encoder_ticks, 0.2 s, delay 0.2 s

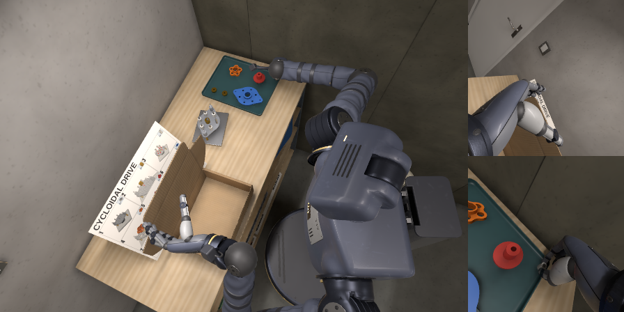R joints 129 132 -137 99 21 -75 88, 193 -716 27, -1 -6 -100, -15 -99 6, 2, tips 15 34 124, 16 58 126, 7 44 69, -10 40 61, -21 39 55. L joints 46 11 -35 140 8 -96 132, 491 7 448, 54 -84 -5, -80 -53 27, 96, tips 15 12 123, 21 -106 124, 4 -106 125, -13 -107 122, -28 -104 102. Torso joints 743. Base. Camera 232 179 1198, 11 -39 -91, -99 -3 -11
3521,3551,490,3174,2291,1193,3049,2,15,34,124,16,58,126,7,44,69,-10,40,61,-21,39,55,2574,2178,1651,3637,2138,957,3554,96,15,12,123,21,-106,124,4,-106,125,-13,-107,122,-28,-104,102,743,0,0,2048

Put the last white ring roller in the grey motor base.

3508,3549,515,3197,2302,1171,3044,0,17,49,119,19,43,120,7,44,65,-10,41,57,-21,40,52,2573,2178,1652,3638,2138,958,3554,96,15,12,123,21,-106,124,4,-106,125,-13,-107,122,-28,-104,102,744,0,0,2048
